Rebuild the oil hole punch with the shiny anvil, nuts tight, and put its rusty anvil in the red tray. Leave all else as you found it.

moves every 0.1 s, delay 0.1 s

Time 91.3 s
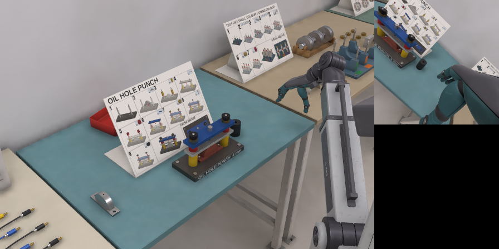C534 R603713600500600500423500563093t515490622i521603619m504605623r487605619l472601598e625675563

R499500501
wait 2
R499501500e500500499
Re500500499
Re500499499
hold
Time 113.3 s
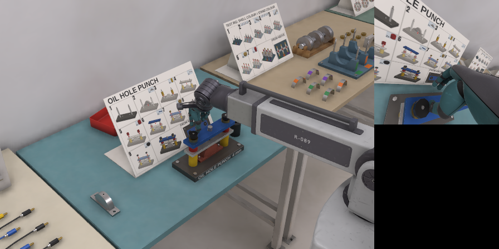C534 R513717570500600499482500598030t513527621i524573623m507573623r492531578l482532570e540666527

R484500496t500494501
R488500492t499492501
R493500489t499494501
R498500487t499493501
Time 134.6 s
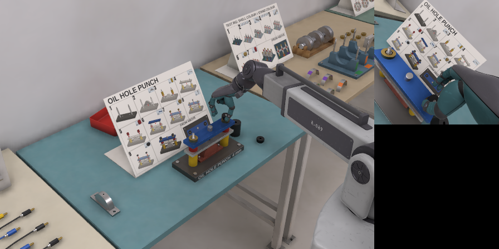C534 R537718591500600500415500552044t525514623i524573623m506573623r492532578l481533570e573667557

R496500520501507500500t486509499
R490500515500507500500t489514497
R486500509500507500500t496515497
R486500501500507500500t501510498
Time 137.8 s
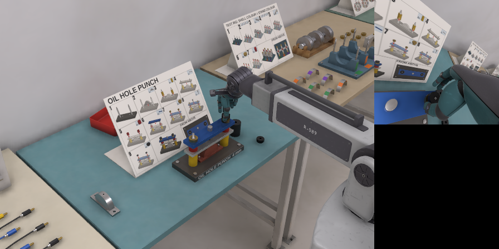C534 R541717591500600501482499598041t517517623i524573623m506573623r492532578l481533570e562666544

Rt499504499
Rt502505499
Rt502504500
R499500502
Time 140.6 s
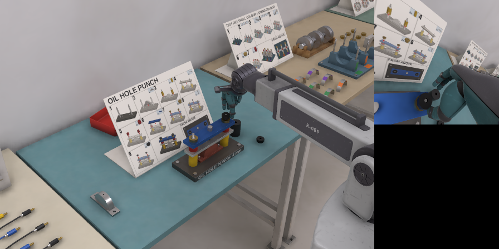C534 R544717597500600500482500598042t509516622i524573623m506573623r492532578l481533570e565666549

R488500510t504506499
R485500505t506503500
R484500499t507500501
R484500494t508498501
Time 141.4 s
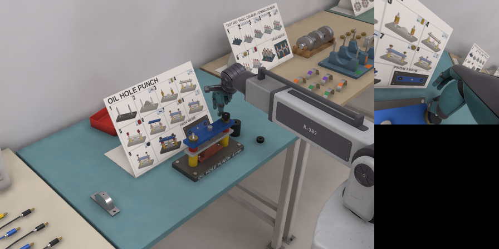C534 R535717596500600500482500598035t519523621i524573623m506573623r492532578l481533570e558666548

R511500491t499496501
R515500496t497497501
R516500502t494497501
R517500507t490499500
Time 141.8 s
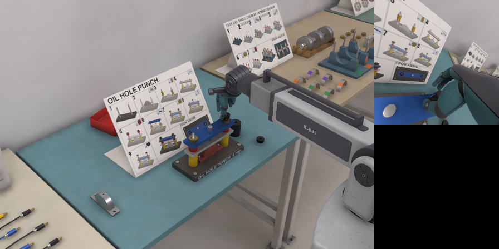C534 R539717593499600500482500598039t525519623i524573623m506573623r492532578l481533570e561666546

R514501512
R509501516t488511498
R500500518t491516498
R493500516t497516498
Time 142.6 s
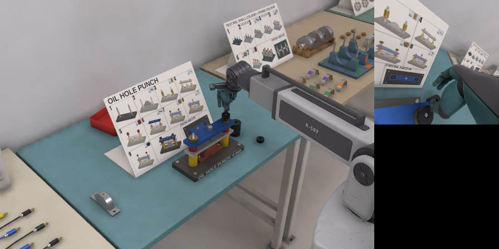C534 R539717601500600500482500598030t512528621i524573623m506573623r492532578l481533570e561666553

R489500490t503495501
R494500488t502494501
R501501487t501493501
R506501488t499493501
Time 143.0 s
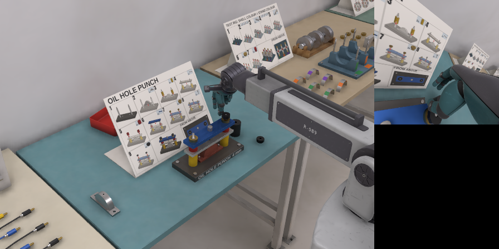C534 R535717597500600500482500598032t517526621i524573623m506573623r492532578l481533570e558666550

R511501491
R515500495t496492501
R518500501t493493501
R518500507t489495501
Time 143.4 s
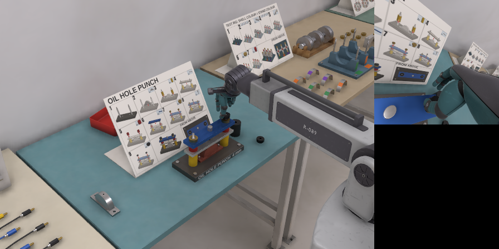C534 R539717593500600500482500598039t524519622i524573623m506573623r492532578l481533570e561666546

R515501513t487502500
R509501516t488509499
R500501517t493513498
R494500515t499514498
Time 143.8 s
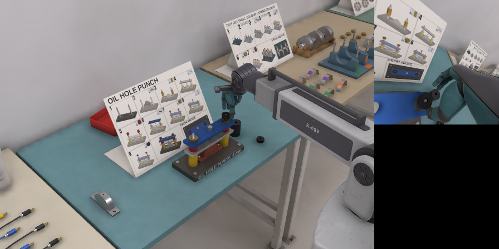C534 R544717597500600500482500598044t509514623i524573623m506573623r492532578l481533570e565666549

R488500510t502510499
R485500505t505507499
R484500500t505502500
R485500495t507499501
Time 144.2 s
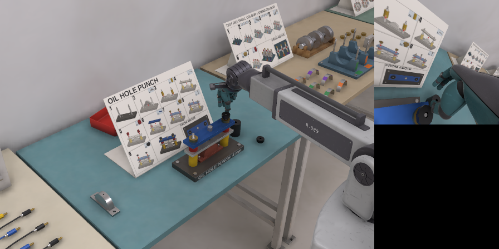C534 R539717601500600500482500598031t509527621i524573623m506573623r492532578l481533570e562666553

R490500495t505497501
Rt505495501
R499501500t502496501
Rt500497500
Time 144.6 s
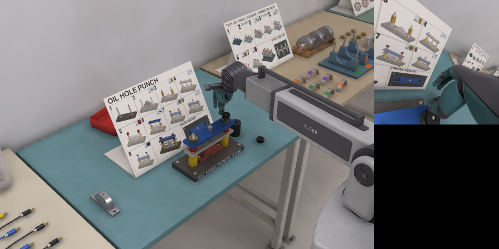C534 R536717599500600500482500598033t516525622i524573623m506573623r492532578l481533570e558666552

hold
Rt499498500
R500500498t498497501
R498500493
R499500488t498496501
R503500486t498494501
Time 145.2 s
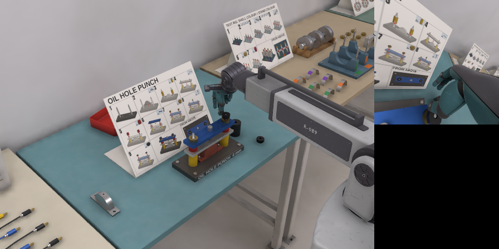C534 R535717597500600500482500598032t516526621i524573623m506573623r492532578l481533570e558666549

R509501488t497493501
R514501493t495492501
R515500493t494492501
R512500488t489493500
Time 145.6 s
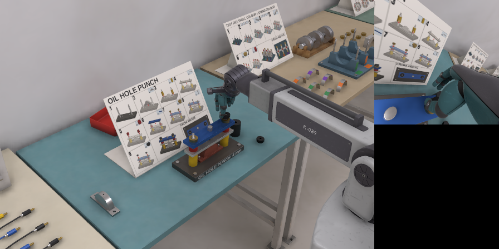C534 R539717593500600500482500598039t522519623i524573623m506573623r492532578l481533570e561666545

R508499487t488498499
Rt494502499
R500500498t501504500
Rt504504500
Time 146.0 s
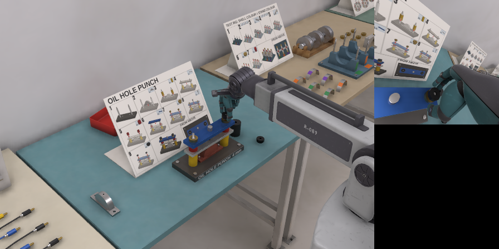C534 R541716589500600500482500598039t511519622i524573623m506573623r492532578l481533570e564665542

Rt504503500
R499500501500502500500t502503500i500498500m500496500
R499500501500507500500t501505500i500496500m500494499
R499500501500510500500t500505500i500496500m500494499
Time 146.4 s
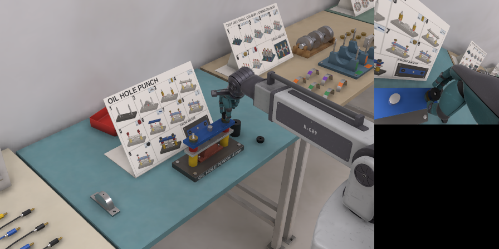C534 R541716589500600500486500599032t515523622i524571623m506570623r492532578l481533570e563665541

R499501501500511499500t500505500i500496500m500497500
R500501500500509499500t500504500i500496500m500499500
Rt500499500i500496500
Rt500501499i500498500m500498499
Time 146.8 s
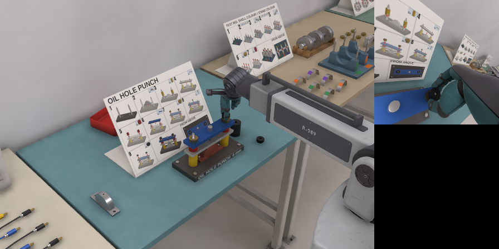C534 R541716589500600501498499600027t515526622i524567623m507569623r492532578l481533570e560665541

R499500501499499500500t501510497i499496499m500493498r500499498l501500499
R499500500499488500500t502521493i499491497m499489496r500499496l501499496
R500500500500468500500t503524492i498488497m499487495r500499496l502499496
R500500500500452501500r500499496l502499496
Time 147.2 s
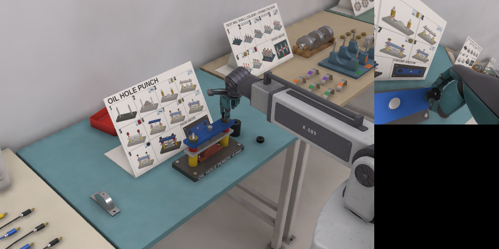C534 R541717589501600500478501598024t515528621i524566622m506568623r492531575l482532567e564665542

R500500501500445501500t503524491i498488497m500486495r500499496l502500496
R500500502500444501500t502525490i498486497r500499496l501499496
R500500502500443501500r500499496l501499496
R499498502500454502500i498487497r500499496l500499496
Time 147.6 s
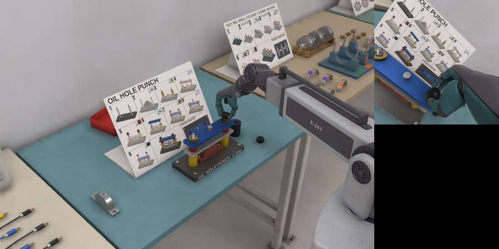C534 R541717589501600500415501552023t515528622i524565623m506567623r492529571l484531562e576665555

R499496502500475502500r500499496
R499495501t502527489r500499496l500500498
Rr500500496l501501498
hold
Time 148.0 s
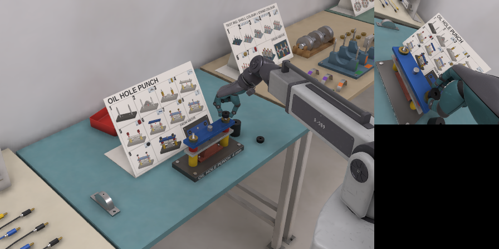C534 R541715589500600501405500532023t515528622i524565623m506566623r492528567l483530558e578665560

hold
R499493501t501525490i498489497m500488495r500500497
R499487502t501521492i499491497m500490496
R499483507500502500500t501519493i499492498m500491497
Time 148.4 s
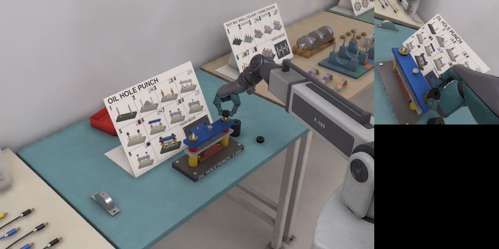C534 R541714589500600500405500532023t515527622i524565623m506566623r492529565l484531557e578664560

R500483515500504499500t501517494i499492498m500491497
R501488531500507499500t500516495i498493499m500491497
R502494545500510500500t500514496m500491497
R503498553500511500500
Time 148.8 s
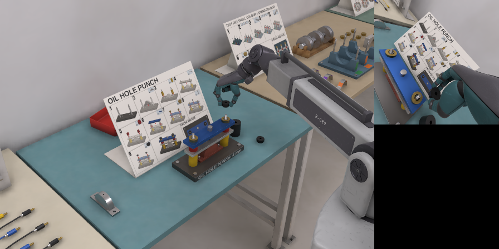C534 R541708598500600500408500539024t514528622i524566623m506568623r492528565l484531557e577659565

R503499554500510500500t501514496i499493498m500492497
R502501554500511500500i499494498
R503505555500512500500
R503512553501512500500
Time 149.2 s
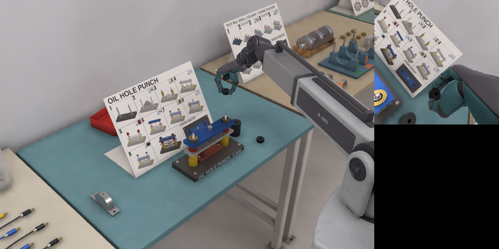C534 R543708620500600499415501553024t514527622i524566623m506567623r492528565l484531557e576658583

R503520548501513500500t501514496
R502532539501514500500
R501542529501514500500
R501550516501513500500
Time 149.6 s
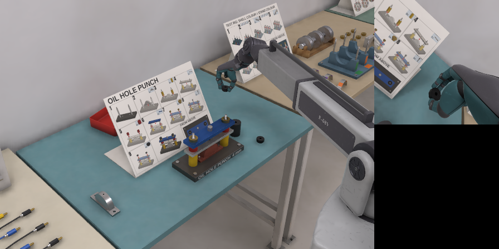C534 R544718639500600499427501568024t514527622i523566622m506567623r492528565l484531557e574665598

R500552507501512500500
R500553501501511499500
R500550499501509499500
R499540499501507500500
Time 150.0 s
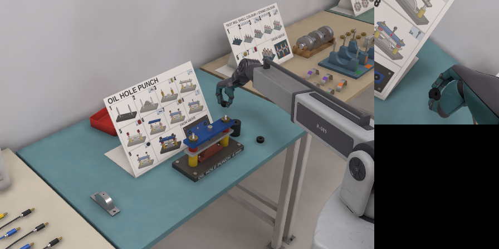C534 R544739642500600500439500579024t514527622i523566622m506567623r492528565l484531557e572683599

R499529499500505500500
R500521499
R500515499
hold
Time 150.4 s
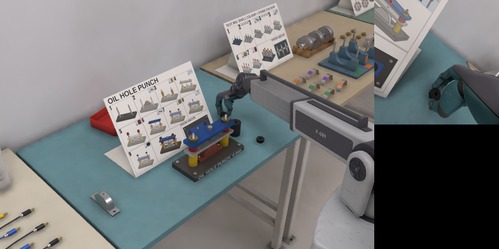C534 R544752642500600499443500582024t514527622i523566622m506567623r492528565l484531557e571696598

R499502500
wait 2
Rt501510497i500496499m500494498
R500499500500499500500t500503499i500499500m500498499r500500499
Rt500499500i500501500m500501500r500500501l500500501
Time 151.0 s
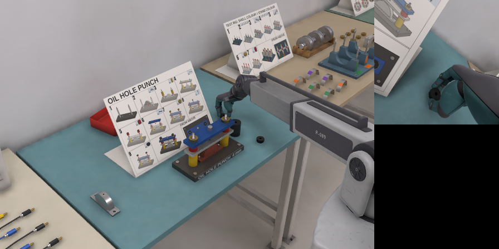C534 R544753642500600500443500582025t514527622i524566622m506568623r492528565l484531557e570697598

Rr499500500l499500500
Rt500499500i500501500m500501500r500500499l500500499
R500498500r500500499l501500500
R500489500t500497500i500503500m500503500l501500500
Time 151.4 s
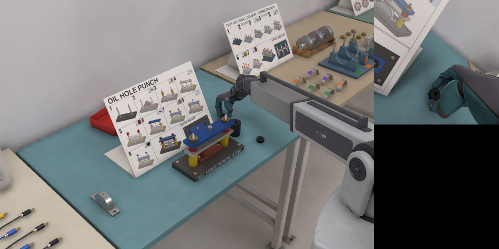C534 R544752642500600500442500582028t514525622i524568623m506569623r492528565l483531556e571697598

R499478501t501494500i500507500m500506500r500500503l500500502
R499464501500498500500t501492500i500510500m500508500r500499505l499500508
R500454500500496501500i500507500r499502509l499500506
R500447499500495501500l500501509
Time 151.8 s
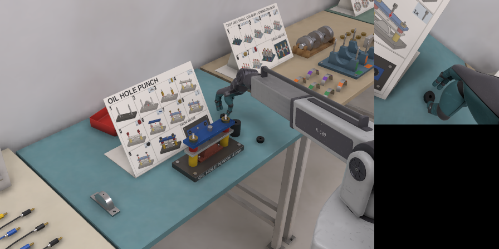C534 R544744642500600500442500581040t514520622i524575623m506575623r492528568l483531559e571689598

R498444496499494501500r499503506
R495447487499494501500r500501503l500501502
R493453475499493501500r500501502l500501502
R489465462499493501500l500501502
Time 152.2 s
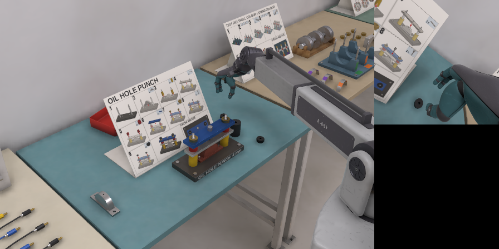C534 R543721639499600499436500576046t514517622i524578623m506578623r491531576l483532567e572670597

R487476453499493501500r500500501l500500504
R485488447499494501500l500500502
R485495445498494500500l500500502
R484499445498494500500
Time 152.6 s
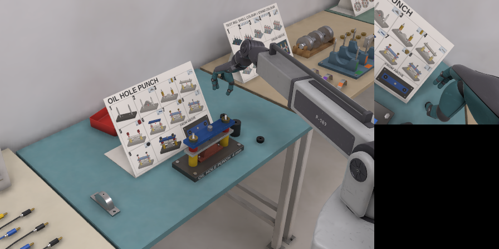C534 R538710618497600499428499569047t514517622i524578623m506578623r492531578l482532570e570660577

R484500445499494501500
R485501445499494501500
R485501446498494501500
R485501447498495500500
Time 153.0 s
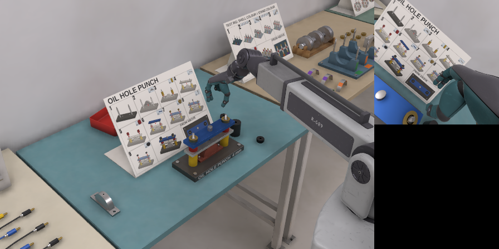C534 R532710595497600498422499563047t514517622i524578623m506578623r492531578l482532570e568660557

R486502450499495500500
R488502458499496501500
R491502470499497501500
R495502485
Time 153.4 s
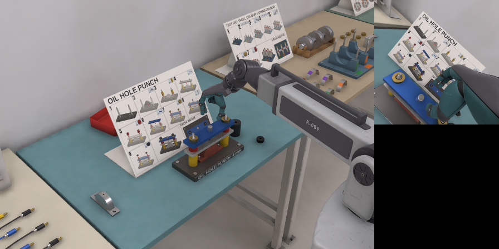C534 R526710576496600496419499558047t514517622i524578623m506578623r492531578l482532570e566661542

R498501496499499500500
hold
R500500501
hold
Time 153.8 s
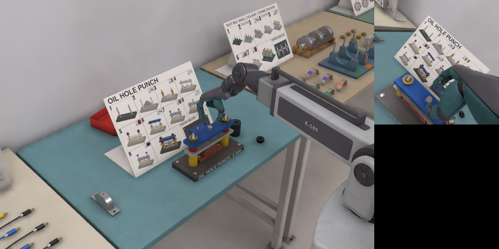C534 R526710573496600496418499557047t514517622i524578623m506578623r492531578l482532570e566661541

Rt500498501i500504501m500502500r500500501
Rt500490502i499512500m500508501r499503513l499501505
Rt500481501i498520498m499518501r497521534l496513524
Rt501478499i498520496m498522500r496554540l492540534
Rt501484498m498518498r497565525l490560522
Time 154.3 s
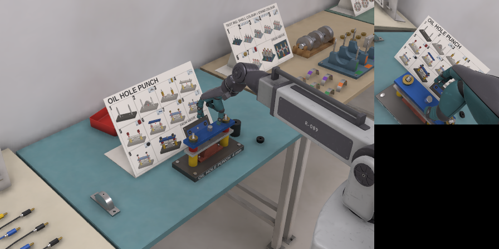C534 R526710573496600496418499557067t514506624i523590623m506587624r490536595l481534580e566661541

Ri499506498r499550506l493553504
Rm500504499r500524497l498528495
Rr500509498l501510496
R500502501t500502500i500498500m500497500r500500499l501501500
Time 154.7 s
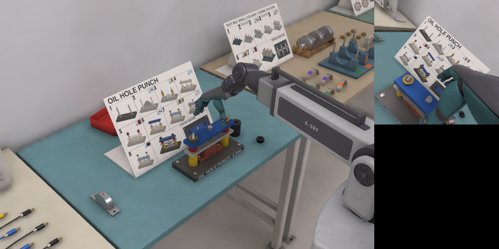C534 R526710573496600496418499557093t515491622i521603619m504605623r487602620l471597601e566661541

R499510501t500506500i500495501m500493500r500495500l500497502
R499518500t500509500i500493502m500490500r500491500l500494503
R499525500499500501500t500510500i500492502m500490500r500490500l500492503
R499527500t500510500i500491502m500489500r500490500l500492503
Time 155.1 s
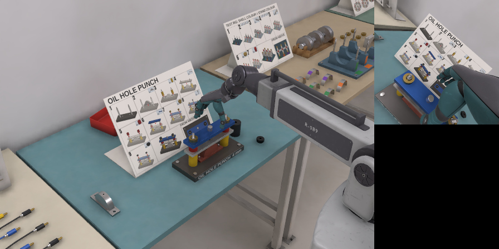C534 R526714573496600496418499557087t515497622i521598620m504598623r487599620l472595602e566664541

R499524500t500510500i500490502m500494500r500491500l500498501
R499518500t500503500i500492501m500495500r500496500
R500511500t499501500m500496500r500497500l500499500
R500504501t499501500l500497501
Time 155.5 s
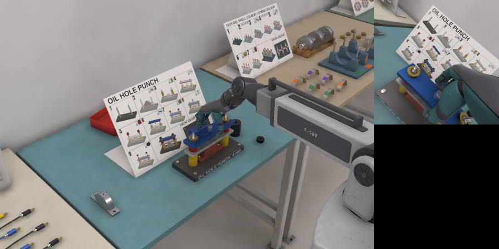C534 R525724573495600495418499557065t516508622i521587623m504589623r487587620l472590604e566672542

Rt500502500
Ri500499500
Ri500495500m500498500r500499500l500502499
Rt500503500i500492500m500495500r500496500l500499500
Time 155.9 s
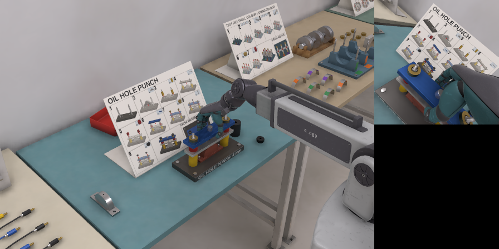C534 R525725573495600495418499557060t515509622i521583623m504585623r487586620l472587605e566673542

Rt500505500i500493500r500496500
Ri500498500m500495500r500496500l500501500
Rt500503500m500495500r500495500
Rt500502500m500495500r500495500l501500500
